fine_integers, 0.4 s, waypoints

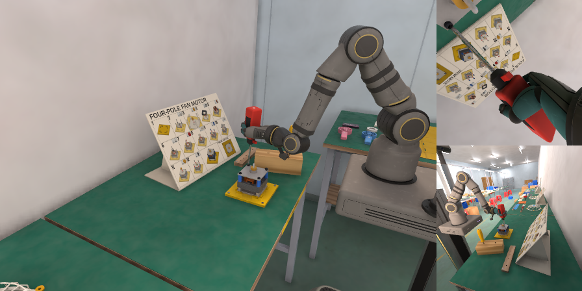R 516 25 229, 58 -81 2, 81 58 1, 9, tips 13 24 101, 19 50 103, 3 41 104. Base. Camera 139 938 577, 44 -80 -40, -87 -49 1
51639,2463,22877,7406,14120,-7382,868,1282,2384,10050,1861,4958,10323,264,4066,10422,0,0,0

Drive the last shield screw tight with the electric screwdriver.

51723,2463,23463,7326,14211,-7299,0,1487,4329,9594,1697,3178,9563,472,3007,9950,-9,-12,1
